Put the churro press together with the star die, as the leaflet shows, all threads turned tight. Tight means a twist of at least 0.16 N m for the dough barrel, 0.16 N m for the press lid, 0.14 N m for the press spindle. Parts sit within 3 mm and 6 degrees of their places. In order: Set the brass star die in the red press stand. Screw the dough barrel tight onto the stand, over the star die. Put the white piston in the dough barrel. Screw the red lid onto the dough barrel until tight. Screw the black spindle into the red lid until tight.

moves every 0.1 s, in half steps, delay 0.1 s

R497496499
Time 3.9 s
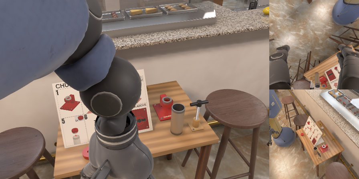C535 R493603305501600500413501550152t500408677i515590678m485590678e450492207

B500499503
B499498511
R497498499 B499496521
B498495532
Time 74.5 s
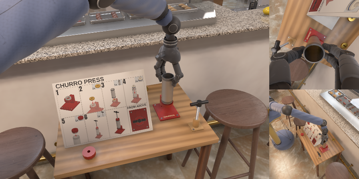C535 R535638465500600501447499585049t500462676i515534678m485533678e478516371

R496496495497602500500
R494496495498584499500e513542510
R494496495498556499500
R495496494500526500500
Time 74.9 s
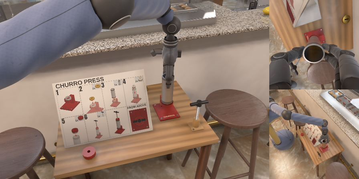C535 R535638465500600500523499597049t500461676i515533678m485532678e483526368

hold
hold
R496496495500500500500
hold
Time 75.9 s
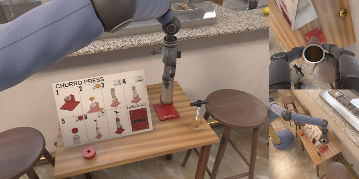C535 R535638465500600501528499596050t500461676i515534678m485533678e483526367

R495496496499474502500t500497500i500503500m500503500
R495496496500460500500t500497500i500503500m500503500
R498496496501434498500
R501496496501410498500t500501500i500503500m500504500
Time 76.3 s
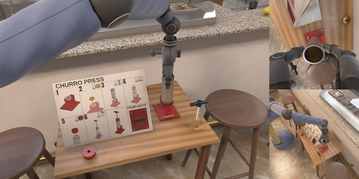C535 R535638465500600500496500600057t500457676i515537678m485537678e481522369

R501496496500400500500t500501500
R500496497502398501500i500502500e471472531
R500496497502398501500
R499494494502398501500
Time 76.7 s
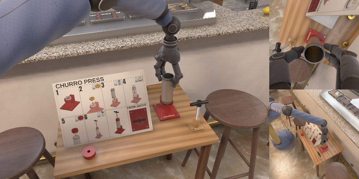C535 R535638465500600500435500576059t500458677i515539678m485539678e477516372

R499496494503400500500
R500496497503400500500
R500496497502398501500
R498496499502398501500
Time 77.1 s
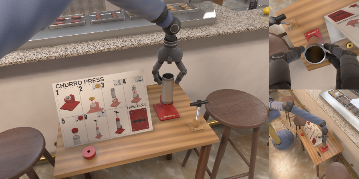C535 R535638465500600500401500511059t500458677i515540678m485540678e471508376

R500496497503400500500
R500494497503400500500e468488536
R498494496503398500500
R495496496502398501500
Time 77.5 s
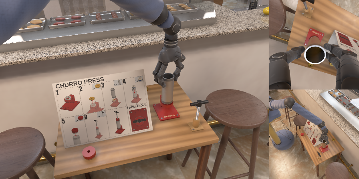C535 R535638466500600500421500439059t500458677i515540678m485540678e463502382

R497496498502400501500
R500496497503400500500
R500496497503400500500
R498496496502398501500
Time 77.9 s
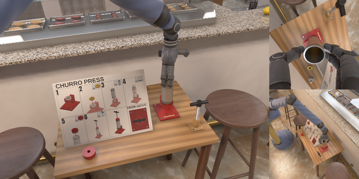C535 R535638466500600500485500401059t500458677i515540678m485540678e456499389

R498494496502398501500
R498496496502400501500
R498496496502400501500
R499496494502402501500
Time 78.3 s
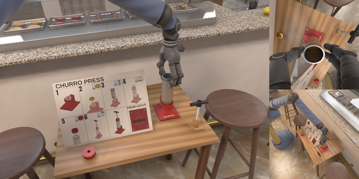C535 R535638466500600500557500418059t500458677i515540678m485540678e449499396

R499496494502414501500
R498494496502432501500
R498494496502462501500
hold
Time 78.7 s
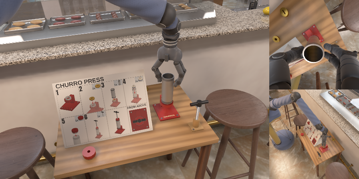C535 R534638466500600500593500464059t500458677i515540678m485540678e444501403

R500496497500498500500
hold
hold
Ri500496500m500496500
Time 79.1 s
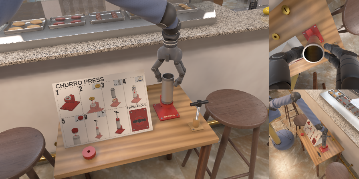C535 R535638466500600500594500465059t500458677i515540678m485540678e444501403

Ri500495500m500495500
Ri500495500
Ri500495500m500495500
Ri500495500m500495500
Ri500499500m500495500
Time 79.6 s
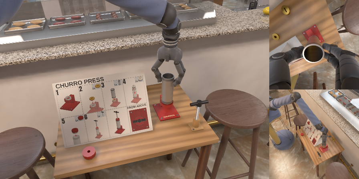C535 R535638466500600500594500465054t500458677i515535678m485535678e444501403

Rm500500501
Rt500505499i500497499m500498499
Rt500510498i500493498m500494498
Rt500513498i500490498m500491498
R498496496500504500500
R498496496500524500500i500490498m500491498
R498498499500548500500
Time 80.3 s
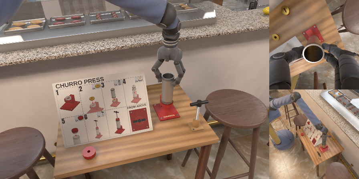C535 R535638466500600500593500462049t500460676i515533678m485532678e444501403

R498498499501574498500
R498498499501592498500
R500498500498600499500
R500498500498602499500
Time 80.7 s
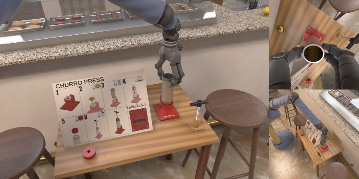C535 R535638465500600500549500413049t500460676i515533678m485531678e450499396

R500498500498602499500
R502498501498604499500
R503498500498604499500
R503498500500602497500
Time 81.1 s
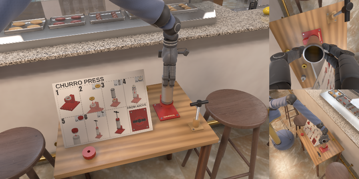C535 R534638466499600500475500403049t500461676i515533678m485532678e457499388

R503498500500602497500
R504498498498604499500
R502498497498602499500
R502498497498602499500e530536490
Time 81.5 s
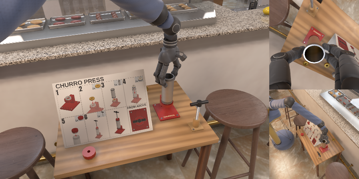C535 R535638466500600501420500440049t500462676i515534678m485533678e462501383

R502498497498604499500
R501498496498602499500
R501498496498602499500
R502498494498602499500
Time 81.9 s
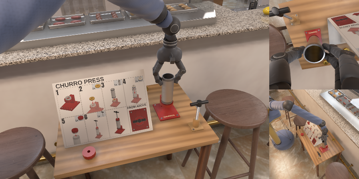C535 R535638466500600501401500511049t500462676i515534678m485533678e469506377

R499498494498604499500
R499498494497604500500i500488497m500489497
R499498494497602500500
R496498495498602499500e523552500
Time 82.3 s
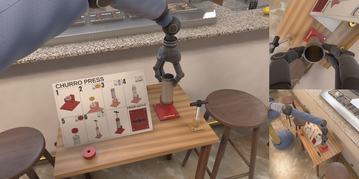C535 R535638465500600500437500577049t500461676i515534678m485533678e476514372

R496498495498602499500
R496498495500600500500
R496498495500588500500
R496498495500568500500
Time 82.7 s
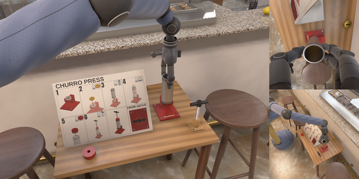C535 R535638465500600501513499599049t500461676i515533678m485532678e483525368

R495498496498538499500
R495498496500514500500
R495496496500502500500
hold
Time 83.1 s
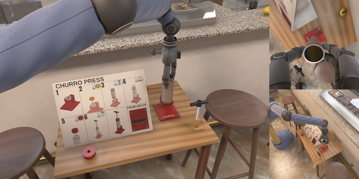C535 R535638465500600500531500595049t500461676i515533678m485532678e484527368

hold
R498496496500500500500
hold
R496496495
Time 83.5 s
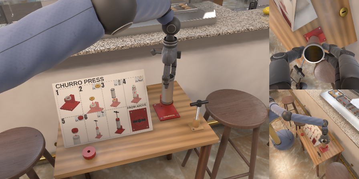C535 R535638465500600500531500595049t500461676i515533678m485532678e484528368

hold
Rt500509498i500491498m500492498
R496496495500496500500t500504499i500496499m500496499
R495496496500494500500t500499500i500501500m500501500
R495498496500492500500t500498500i500502500m500502500
R495498496500488500500t500497500i500503500m500503500
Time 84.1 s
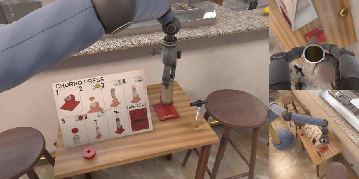C535 R535638465500600500529500596051t500460676i515534678m485533678e484527368

R496496495500476500500t500497500
R496496495502464501500i500502500m500502500
R498496496502436501500t500501500
R501496496501406498500i500502500m500501500
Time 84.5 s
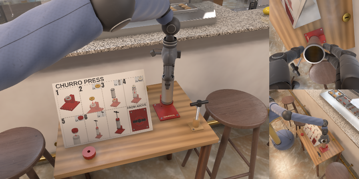C535 R535638465500600500507500600057t500457676i515537678m485536678e482524369

R500496497501392498500i500502500m500503500
R498496496502390501500i500502500e469466531
R498496496502388501500m500503500
R501494496502388501500
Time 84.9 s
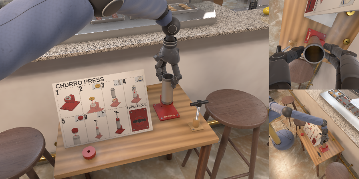C535 R535639465500600500442500581058t500458677i515539678m485538678e478517372

R501494496502388501500
R500496497503388500500
R498496499503390500500
R497494498503390500500
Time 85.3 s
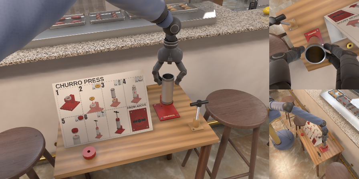C535 R536639465500600500401500510059t500458677i515540678m485540678e470508377

R500494497503390500500
R498496496502388501500
R498496496502388501500
R498496496502390501500
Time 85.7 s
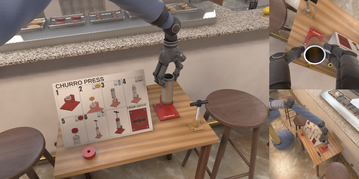C535 R535638466500600500426500433059t500458677i515540678m485540678e463502383

R500496497503390500500e469502544
R498496496503388500500
R497494498502388501500
R498494496502390501500
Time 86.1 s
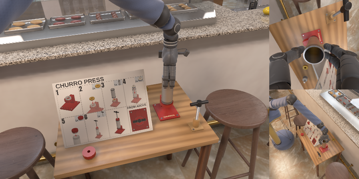C535 R535638466501600500500500400059t500458677i515540678m485540678e454499391

R498496496502390501500
R498496496502392501500
R499496494502404501500
R499496494502424501500
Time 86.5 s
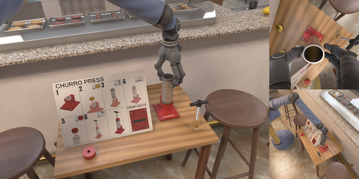C535 R535638466501600499574499432059t500458677i515540678m485540678e447499399

R498496496502454501500
hold
hold
Ri500498500m500498500
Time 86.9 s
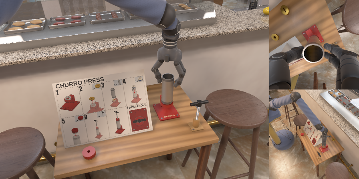C535 R535638465501600500593499464059t500458677i515540678m485540678e444501403

Ri500495500m500496500
hold
Ri500495500m500496500
Ri500495500m500496500
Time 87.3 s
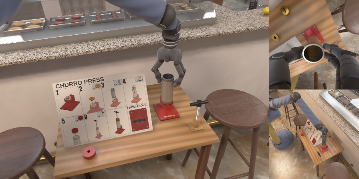C535 R535638465500600500593500464056t500458677i515536678m485537678e444501403

Ri500495500m500496500
Ri500501500m500496500
Ri500501500m500496500
Rm500496500
Rt500501500i500499500m500500501
Rt500506499i500495499m500497499
Rt500511498i500492498m500493498
Rt500512498i500491498m500491498
R498496499500518500500i500491498m500492498
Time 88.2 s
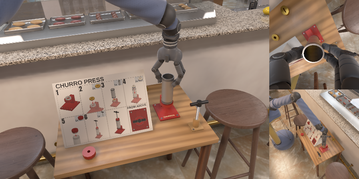C535 R535638465500600500593500464050t500460676i515533678m485531678e444501403

R498496499500542500500t500512498i500490498m500491498
R498496499500570500500
R500496500500594500500
R500496500498604499500
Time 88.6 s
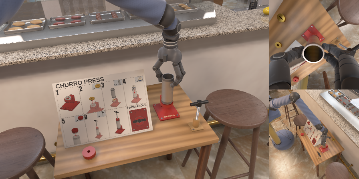C535 R535638465500600500573500431049t500460676i515532678m485531678e449499397

R500496500500606497500
R502498501500606497500
R503498500498608499500
R504498501498608499500
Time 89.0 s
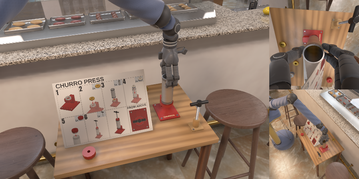C535 R534638465500600500513500401048t500461676i515532678m485531678e454499391

R504498501500608497500
R504498498500606497500
R505498496498606499500t500510498m500488497
R505498496498608499500
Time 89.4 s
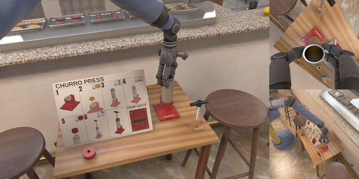C535 R534638466500600501438500421048t500462676i515534678m485532678e461501384

R504498495498608499500
R504498495498606499500
R502498494498608499500e530546493
R502496494498608499500
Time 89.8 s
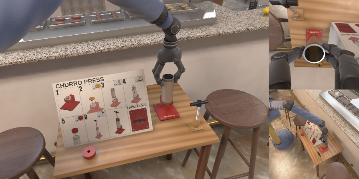C535 R535639466500600501401500489048t500462676i515534678m485532678e469507377

R500498493498606499500
R500498493498606499500
R499498494497608500500
R498498493497608500500
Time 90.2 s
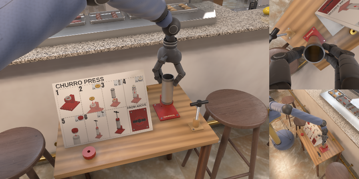C535 R535639466500600501429499570048t500462676i515534678m485532678e478517371

R498498493498606499500
R496496495498594499500e516548505
R496496495497576500500
R496498495498556499500
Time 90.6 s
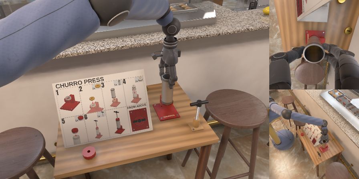C535 R535639465500600501487499599048t500462676i515533678m485532678e482523369

R494496495500540500500
R495496494500522500500
hold
R495496494500502500500
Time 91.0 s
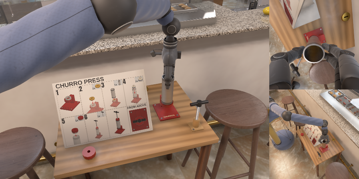C535 R535639465500600501519499598048t500461676i515533678m485532678e484527368

hold
hold
R496496495500500500500
hold
R496496495
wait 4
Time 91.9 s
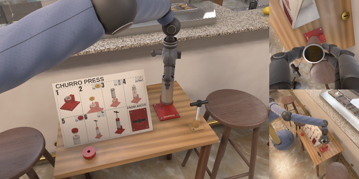C535 R535639465500600501520499598048t500461676i515533678m485532678e484527367

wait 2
R496496495500498500500t500506499i500494499m500494499
R495496496500494500500t500501500i500499500m500499500
R494496495500492500500t500499500i500501500m500501500
R494498495500488500500t500497500i500503500m500503500
R496498495500474500500t500496500i500503500m500503500
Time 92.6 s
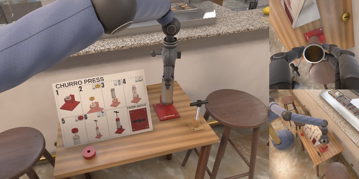C535 R535639465500600501517499599052t500460677i515535678m485534678e484527368

R498496496500460500500i500503500m500502500
R498496496500450500500t500500499m500502500
R498496496500442500500t500502500
R499496494500438500500i500502500m500504500
